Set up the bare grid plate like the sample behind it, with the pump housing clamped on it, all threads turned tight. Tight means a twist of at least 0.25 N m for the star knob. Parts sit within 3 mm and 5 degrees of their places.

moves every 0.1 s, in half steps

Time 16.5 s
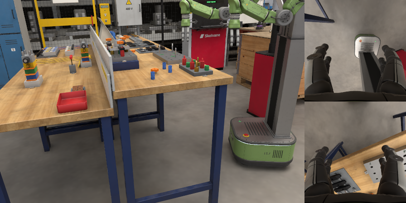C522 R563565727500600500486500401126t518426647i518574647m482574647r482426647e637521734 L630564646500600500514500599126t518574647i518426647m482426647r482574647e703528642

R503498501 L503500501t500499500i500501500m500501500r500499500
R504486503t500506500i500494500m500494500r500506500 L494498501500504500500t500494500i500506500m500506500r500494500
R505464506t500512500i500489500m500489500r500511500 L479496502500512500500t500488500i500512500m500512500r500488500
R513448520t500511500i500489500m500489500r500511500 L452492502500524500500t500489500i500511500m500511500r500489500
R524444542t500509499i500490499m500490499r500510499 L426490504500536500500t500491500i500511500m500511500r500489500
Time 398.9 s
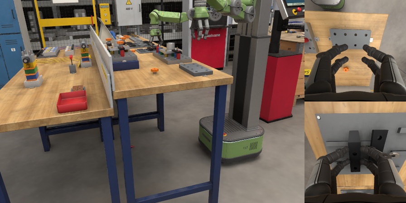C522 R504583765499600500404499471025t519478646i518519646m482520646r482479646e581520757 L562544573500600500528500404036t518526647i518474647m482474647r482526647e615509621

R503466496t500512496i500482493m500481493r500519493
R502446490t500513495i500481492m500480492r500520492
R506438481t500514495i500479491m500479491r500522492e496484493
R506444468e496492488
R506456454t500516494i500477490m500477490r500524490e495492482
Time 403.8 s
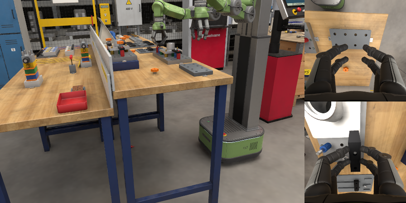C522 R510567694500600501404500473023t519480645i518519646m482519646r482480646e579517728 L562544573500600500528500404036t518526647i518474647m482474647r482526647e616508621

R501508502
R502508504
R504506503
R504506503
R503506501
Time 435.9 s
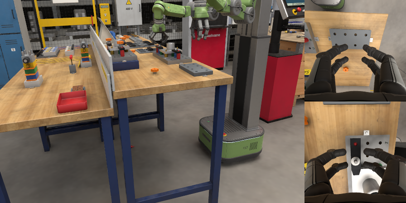C522 R509565697496596528596496528037t518473631i518526630m482526630r482474630e577508721 L562544573500600500528500404036t518526647i518474647m482474647r482526647e616509621

R504422482495512503500
R506442454489526510500
R507472427483540515500
R511504402477554516500
R513524390472564516500
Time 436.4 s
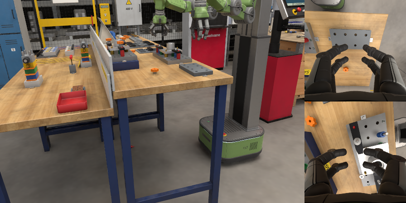C522 R510554681494598518600507499036t518474631i518526630m482526630r482474630e576506715 L562544573500600500528500404036t518526647i518474647m482474647r482526647e616509621

R513532385470568515500
R513534385467570515500
R515534389465570511500
R515538393464566509500
R514548410469556505500
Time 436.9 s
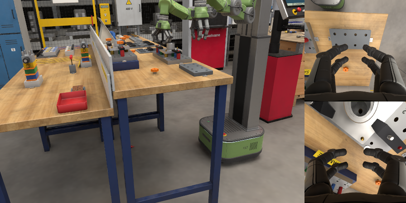C522 R514563650487599496578508438036t518474631i518526630m482526630r482474630e577519704 L562544573500600500528500404036t518526647i518474647m482474647r482526647e616509622

R512558431475544504500
R506554463485526501500
R505540488
R502524499496502502500
R501514502
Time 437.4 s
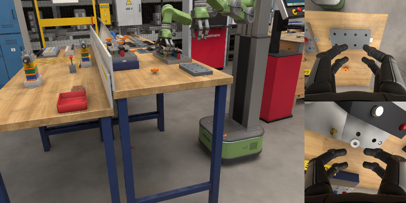C522 R515575640485598488563500422036t518474631i518526630m482526630r482474630e579525702 L562544573500600500528500404036t518526647i518474647m482474647r482526647e616509622

R502508504498500501500
R502506504
hold
hold
hold
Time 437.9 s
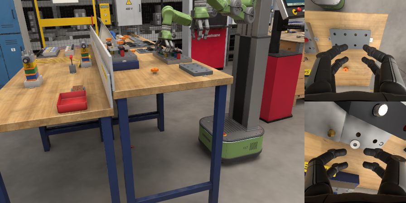C522 R515577639484598488563500422036t518474631i518526630m482526630r482474630e579525702 L562544573500600500528500404036t518526647i518474647m482474647r482526647e616509621

R502510504498502501500
R504522503
R504524503498500501500
R501520502
R502520504
